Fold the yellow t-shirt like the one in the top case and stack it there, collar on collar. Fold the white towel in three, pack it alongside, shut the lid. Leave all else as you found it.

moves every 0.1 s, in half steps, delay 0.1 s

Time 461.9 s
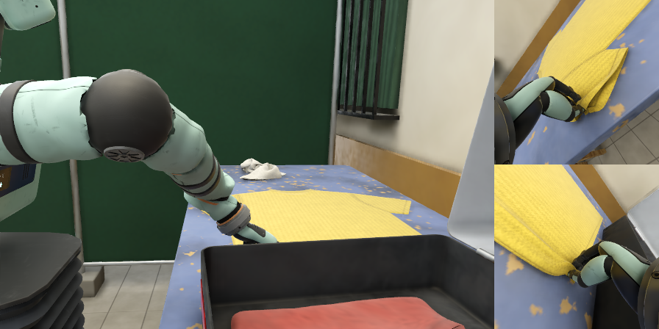C511 R507584411500600500600500508001t514536602i518549604m505550604e468505345 L466584535500600500400500491000t512462602i518454604m502454603e371524546

L498504499
R497506498
R489502498 L489502498
R480498497 L479498499
R471496494 L471494498m502510495
R464494494 L464492497
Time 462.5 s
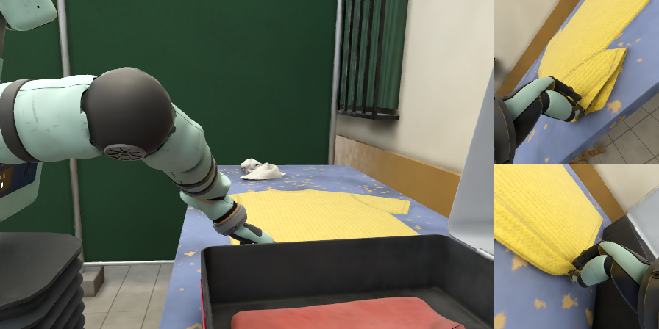C511 R504584411500600500600500508001t514536602i518549604m505550604e467503344 L462584535500600500400500491000t512461602i519454605m501454603e368523546

R461492495i499477489 L459492494i497523487
R456492495 L455492493
R454494495i499477488m499488494 L454492495
R452494494t505531480m499488494 L451494496
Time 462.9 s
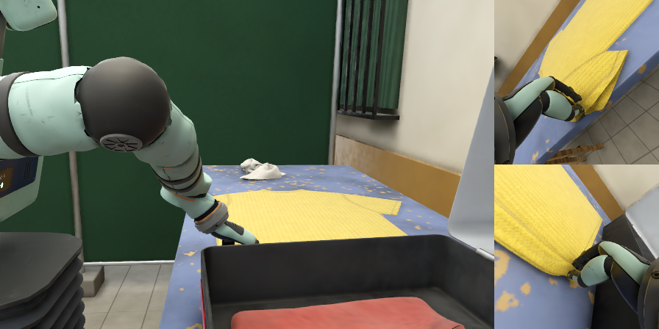C511 R495582410500600500600500508001t513535603i517548605m504550604e467501343 L453582535500600500400500491000t511460602i518455605m501454604e358523544

R450496493 L449496495t507471481
R448496494 L448496494
R448496494t505532480 L448494494
R448496494 L448496494
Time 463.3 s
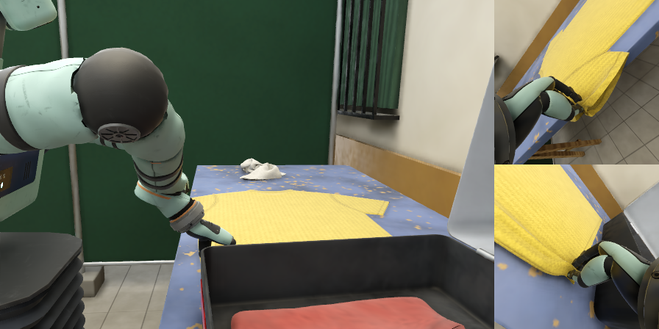C511 R484582409500600500600500509001t513535603i517548605m502549604e467499343 L442582534500600500400500491000t511460602i519455605m501454604e346525540

R449496495501498503500i499477488 L449496495
R449498495 L451496496
R452498494500500500500 L454498495
R456498495 L456498495i497523487
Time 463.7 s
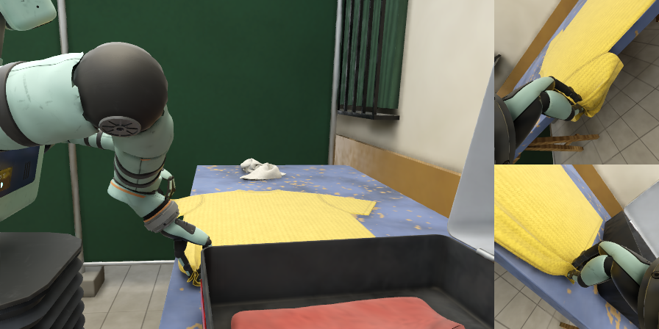C511 R473582408500600500600500509001t513536603i518549605m502549604e467498345 L431582533500600500400500491000t511460602i519454605m501454604e335525535

R461498495 L458498496
R463498496 L461496495
R467498496 L468496495e473508479
R472498497 L474498496m504511495e479516480
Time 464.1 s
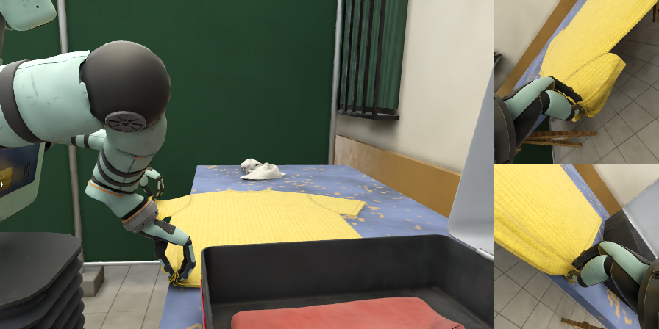C511 R465582407500600500600500509001t513536603i518549605m502549604e467497348 L423582532500600500400500491000t511460602i519455605m501454604e327526529

R483498497 L483498497e488510488
L492496498502498501500m502512494
Lt506471480
R497498498
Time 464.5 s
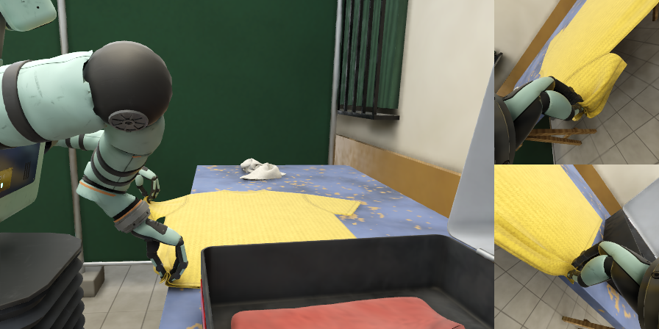C511 R463582407500600500600500509001t513536603i518549605m502549604e467497349 L421582532500600501400500491000t511459602i519455605m505452606e325527527

hold
hold
L498498499
hold
L499498497
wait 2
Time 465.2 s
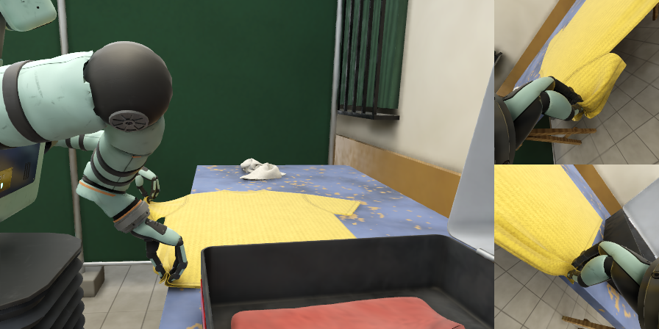C511 R463582407500600500600500509001t513536603i518548605m502549604e467497349 L421582532500600500400500491000t511459602i518455605m504452606e325527527

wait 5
L498496499e498532492
Rm502488495 Le498580476
L498496499e507614462
Le518622455
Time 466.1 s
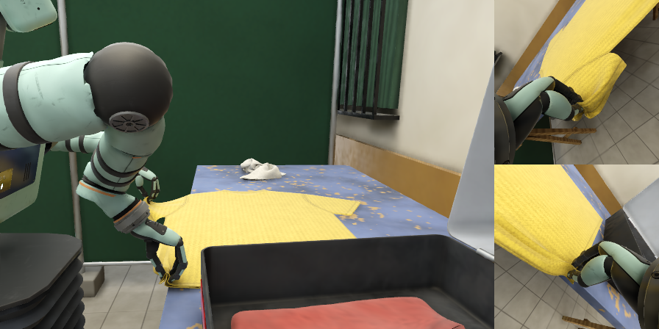C511 R463581407500600500600500509001t514536603i518548605m503549605e467497349 L421582532500600501400500491000t511459602i518455605m504452606e325542522

Rm500487494 Le533614454
Le544606454
Le554598453
R501494498501500503500i499476487 L501486498499500502500e544552482
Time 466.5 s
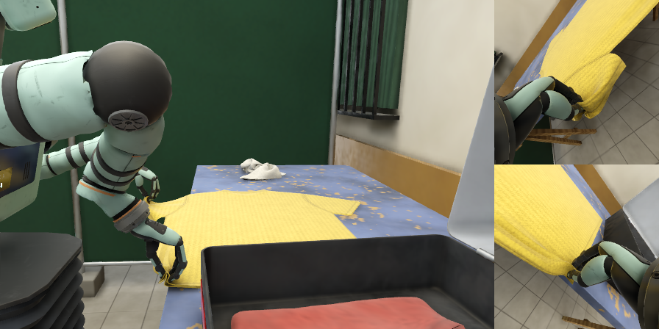C511 R463582407500600500600500509001t513535603i518548605m502549605e467497349 L421582532500600500400500491000t511459602i518455605m504452606e334567511

R501488498 L505470499e524500519
R501486498500500504500 L509462501501500503500e513474541
R503484499500500504500 L512458500501500503500e514466546
R504484498501500505500 L514456499501500503500m500514492e517464548
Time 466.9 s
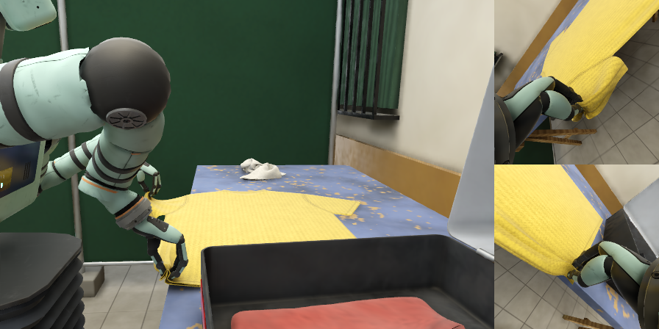C511 R463580407497600500600503509001t513535603i517548605m502549605e466495347 L423576532499600500400499491000t511459602i518455605m504452606e338564517

R504484498500500507500 L519456500501500503500e521460550
R505484499499500506500 L524454498501500503500e525456551
R507482500500500504500t505533479 L526450500499500502500e531454549
R510482499500500507500 L528452501499500502500e533454546
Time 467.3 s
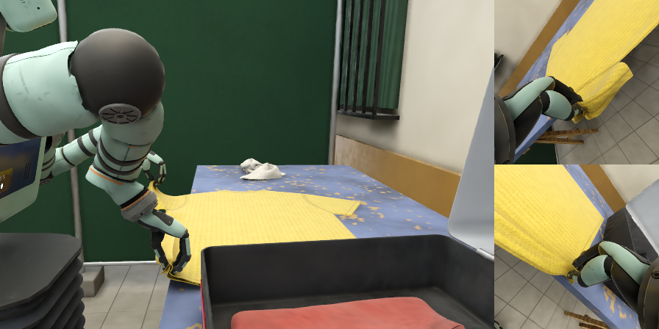C511 R465576407493600500599508509001t513535603i517548605m502548604e465494344 L428566532496600500400496491000t510459602i518455605m503452606e343554528

R510484499500500507500 L532452501501500503500e540452546
R510482499500500507500 L538452502500500504500e546450544
R513484498499500506500 L542454500
R514484499499500506500 L547456500501500503500
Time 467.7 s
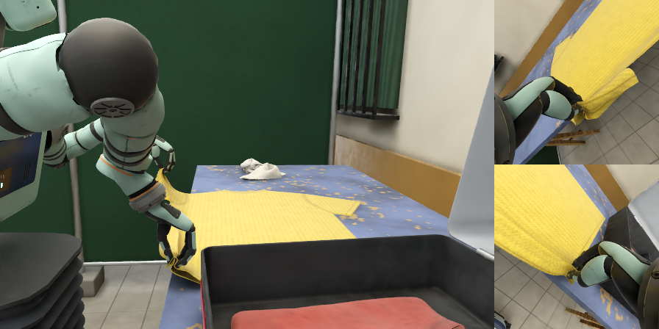C511 R467573408487599499599513509000t513535603i517548605m502548604e465492341 L436556533493600499401493491000t510459602i518455605m503452606e352542538

R514484499500500507500 L550458502501500503500
R517486499500500507500 L555462503501500503500
R517488499500500507500 L557466502501500503500
R517488499500500507500 L562470503499500502500
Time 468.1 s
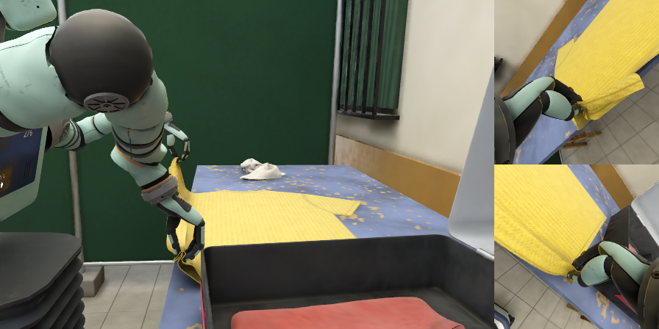C511 R471571408481598499598519509000t513535603i517548605m502548604e464491338 L448548534490599499401490491000t510459602i518455605m503452606e364529545

R519490500500500507500 L564476502499500502500e561452511
R519492500499500509500 L564482502501500503500
R519494500499500509500 L567486501
R519498500500500507500 L567494501502500501500
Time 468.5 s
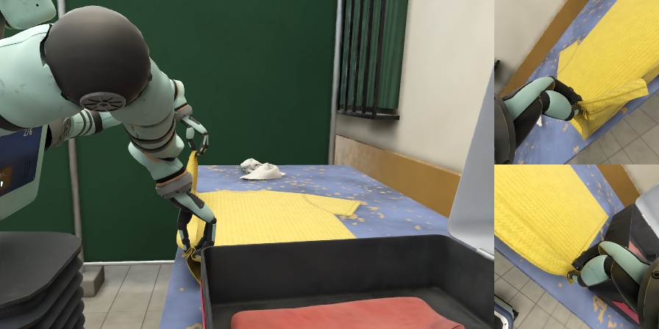C511 R475569408475597498596525509000t513535603i517548605m502548604e464491338 L463544535486599499401486491000t510459601i518455605m503452605e378516547

R519498500500500507500 L568500504501500503500
R519500500500500507500 L566506507
R519502500500500507500 L564510506500500500500
R519502500500500507500 L564518502499500502500e581568491
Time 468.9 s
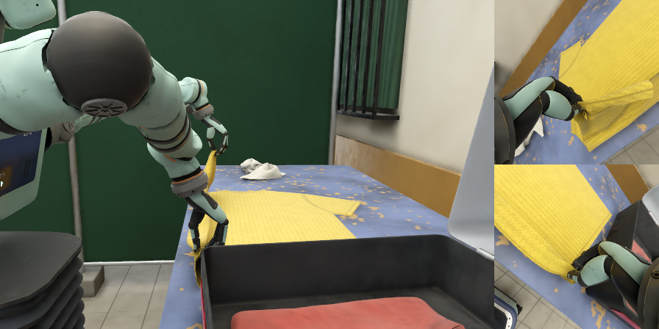C511 R480570409469595498595531509000t513535603i517548605m502548604e464493338 L478545537483599499402483491000t510459601i518455605m503452605e392511545

R519504500500500507500 L564524499e580574483
R517506499499500506500 L559530496502502501500
R514506499499500506500 L554532496502502504500
R513510498500500507500 L549536497
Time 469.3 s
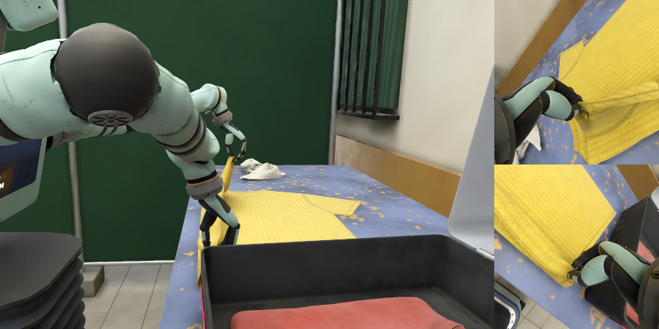C511 R484571409464593497593537508000t513535603i517548605m502548604e465495339 L492551538481598498402480491000t510459601i518455605m503452605e408522541

R513510498500500507500 L546538498502500501500
R510510499500500507500 L542542497501500503500
R509512501500500507500 L539544498501502503500
R510512499499500506500 L535544496502502501500
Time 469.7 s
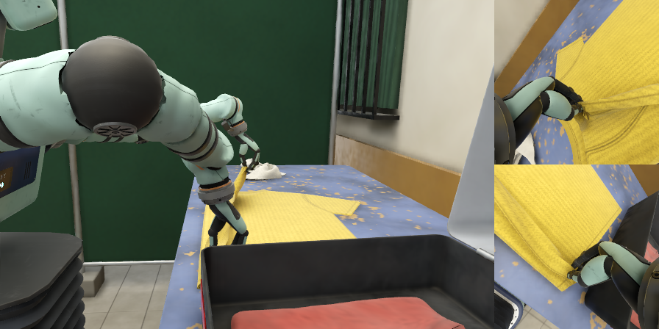C511 R487574410458591497590542508000t513535603i517548605m502548604e466499341 L502560539478597497403478491000t510459601i518455605m503452605e418528536

R508512498500500504500 L531542495502502501500
R505510499500500504500 L524542496501500503500
R504510498500500504500 L519540495
R504510498500500504500 L516538496502500501500
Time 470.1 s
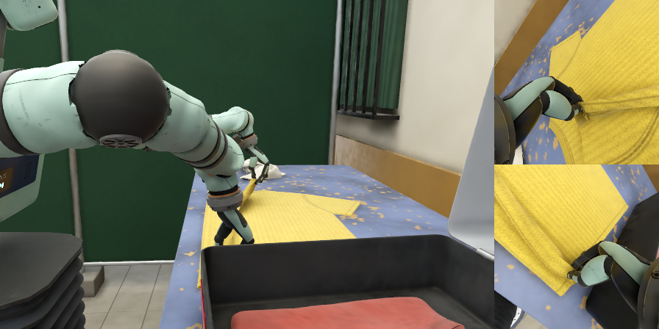C511 R489577410454589496588546508000t513535603i517548605m502548604e467501342 L508570539476597497404475491000t510459601i518455605m503452605e424533531

R503510499500500504500 L515536498
R501510498500500504500 L510534499502502501500
R501508498500500504500 L508530498501500503500
R501504498 L504518498
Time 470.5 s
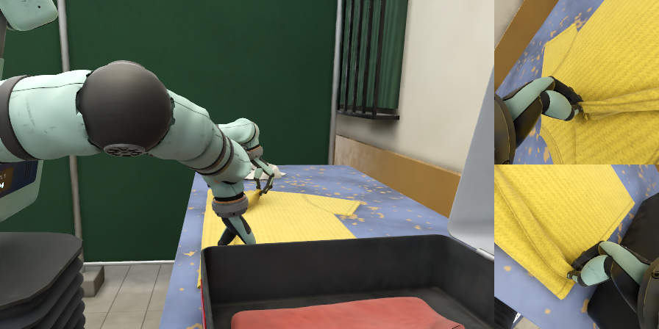C511 R490580410451587496587549508000t513535603i517548604m502548604e467503343 L511579539474597498404474491000t510459601i518455605m503452605e429535527

R499500497
hold
L497496498
hold
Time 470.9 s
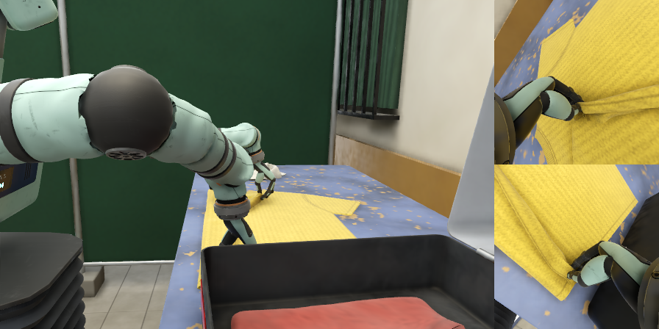C511 R490581410450587496586550508000t513535603i517548604m502548604e467504343 L512581539474596498404473491000t510459601i518455605m503452605e429536526

hold
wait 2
R498498496
hold
hold
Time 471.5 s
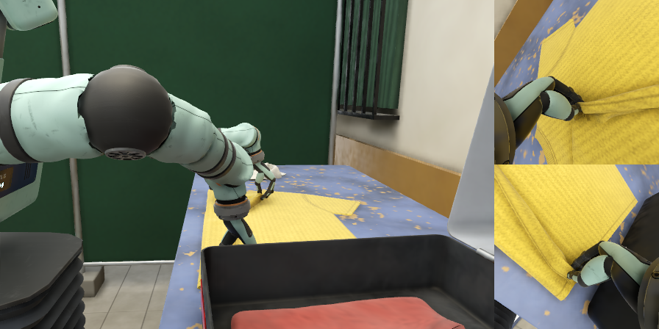C511 R490581410450587496586550508000t513535603i517548604m502548604e467504343 L512581539474596498404473491000t510459601i518455605m503452605e429536526

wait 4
R501496498 L499496497
Rt504528485i500480491m502491496 L502496497499500497500t506477486i498519490m501512494
R501496498501500498500t501512495i500491497m502497499 L502496497t504494497i499507496m500505497
R503496499t500497500i501501500m501502500 L501496498501500498500t503508502i499498500m500501499
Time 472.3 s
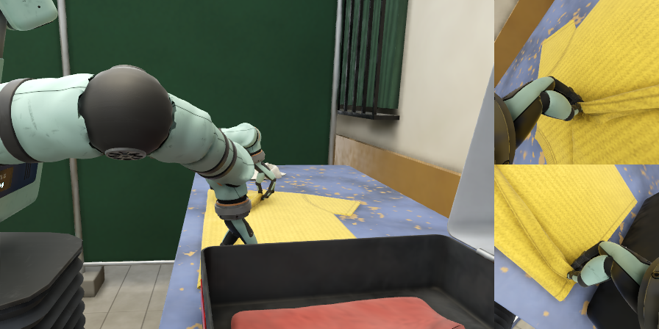C511 R490581410451587496586550508001t513534604i516548605m503548604e467504343 L513581539475597497404474491000t510459601i518455605m504452606e429536526

R503496499t499491501i501506501m500505501 L501494498t503516503i500492500m500495499
R503496499501500498500t499493501i501504501m500503501 L502494497501502498500t503513504i499495501m500499500
R503496499t499490501i501507501m500506501 L502496497500502496500t502515502i499491500m500494500
R501496498499500497500t500497500i500502500m500502500 L502494497t500505500i500497500m500497500
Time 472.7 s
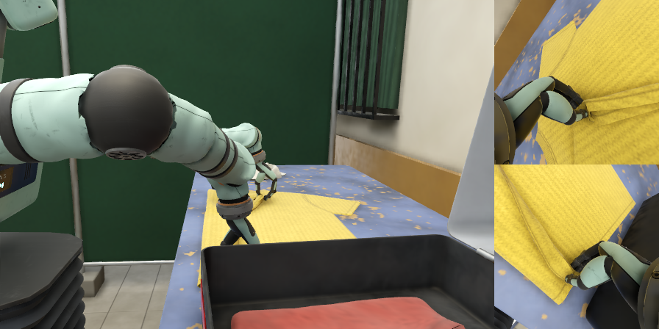C511 R492580410451587496587549508014t512526605i518553606m503553606e467504344 L514581539476597498403476492013t513474605i517448605m503448605e429536526

R501496498t500495500i500505500m500505500 L501494498t500505500i500494500m500494500
R504496498499500497500 L504496498501498498500
R513498498501500494500 L510496499501498494500t500502500i500497500
R523498500502500489500 L517494499501500491500m500498500
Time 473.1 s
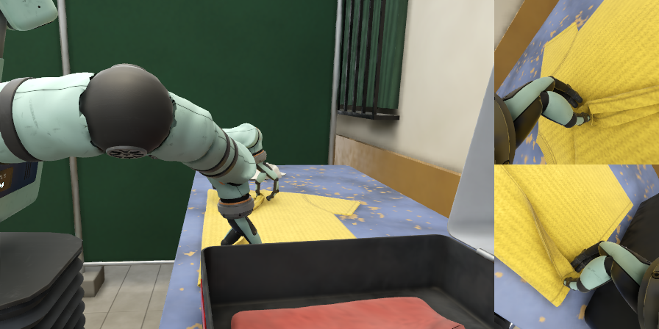C511 R494580410454589496588546508023t512521604i518557606m503557606e467503344 L516581540478598498403478491023t513479605i517442605m503443605e430536525

R525496501503500488500m500501500 L520494498501500491500t500501500
R525496501501500487500 L519494500501500491500
R526498500500500488500 L521494501502500489500
R525498501500500488500t500499500i500501500 L522494499502500489500
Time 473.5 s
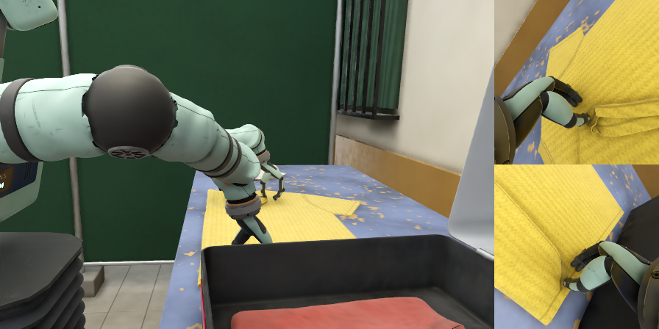C511 R500580411462592497592538508025t512521604i518558606m503558606e467503345 L521580540485599499402485491025t513479605i518442605m503442605e433535523

R525498501503500488500 L520494498501500491500
R526498500503500488500 L520496498501500491500
R526498500501500487500 L520494498502500489500
R526496500501500487500t501498500i500502500m500502500 L517492499504500490500t500502500i500498500m500498500
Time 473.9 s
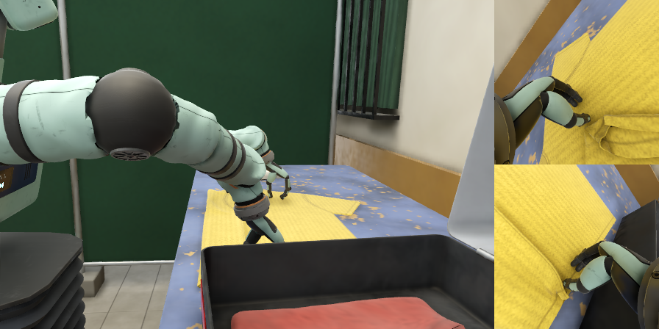C511 R507581411471596498595530509026t512520604i518559606m503558606e468504346 L527580540492600499401492491025t513479605i518442605m503442605e436535520

R522484502501500487500 L514484497502500492500
R520472503500500484500t500498500 L508474495500500493500i500498500
R520466503502500482500t500497500i500502500m500503500 L501468494500500493500t500503500i500497500m500497500
R521464501503500483500t500498500m500502500 L501466491501500491500i500498500m500498500
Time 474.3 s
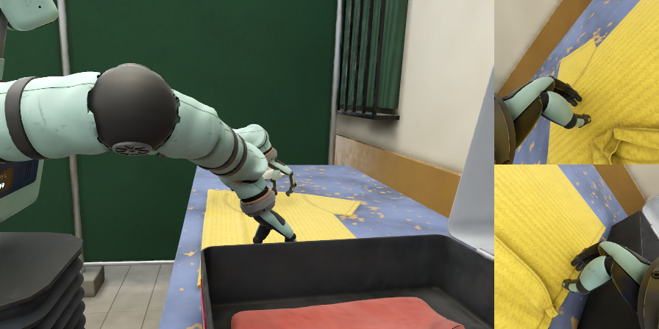C511 R513576412482598498598518509030t513518604i518561606m503561606e467502347 L530576540498600500400498491029t513482605i518439605m503439605e437533520

R520460503503500483500t500496500i500504500m500504500 L495462485501500491500t500504500i500496500m500496500
R520454505502500482500t500498500i500501500m500501500 L488454481502500489500t500502500i500498500m500499500
R520452505502500482500t500496500i500504499m500504499 L483452478502500489500t500505500i500496500m500496500
R518456504502500482500 L482454480500500488500
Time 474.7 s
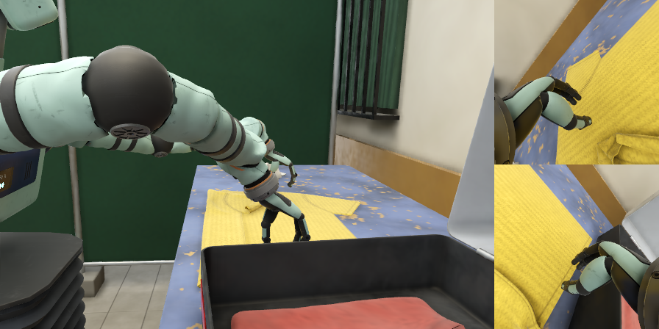C511 R518567414495600500599505509037t513515604i518564606m503564605e467497347 L529567537505600501401505491037t512485605i518436605m503436605e431534525

R511472502t500497500m500503500 L488470486
hold
hold
hold
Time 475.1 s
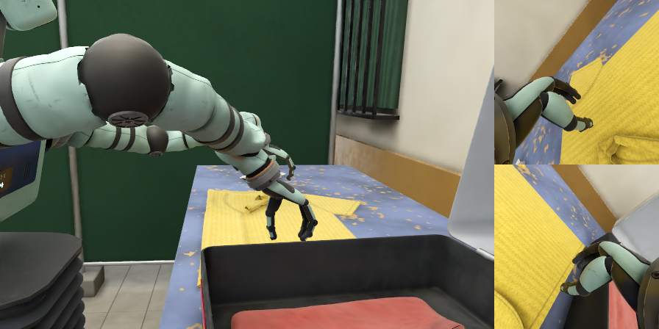C511 R520564414499600500600501509042t512512604i518566605m503567605e466496347 L528564535508600501401508491042t512488605i518434605m503433605e428534527

R473498495 L476496502
R445500490 L450498505501500503500
R427502486e495494474 L432502508500500504500
R417506482 L422508509499500506500
